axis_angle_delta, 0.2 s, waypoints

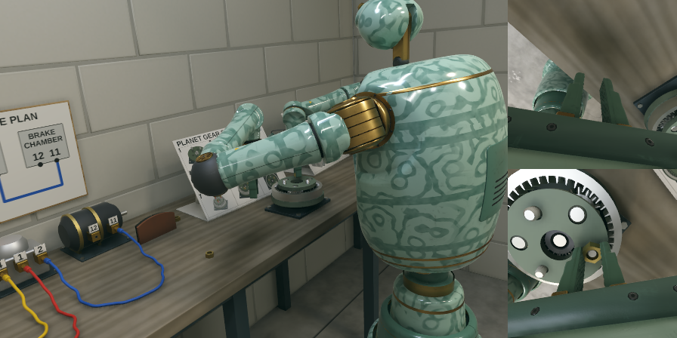R 517 -148 110, 1 -1 -100, 75 -66 1, 22. L 430 180 156, 1 -1 -100, 57 -82 1, 22. Base. Camera -350 1011 557, 65 -70 -28, -75 -66 -9

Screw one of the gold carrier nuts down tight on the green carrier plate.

right position: 0.0 0.0 -0.1; rotation: -0.01 -0.01 -1.00 26.5; gripper: 0.0
left position: 0.0 0.0 0.0
base: 0.0 0.0 0.0
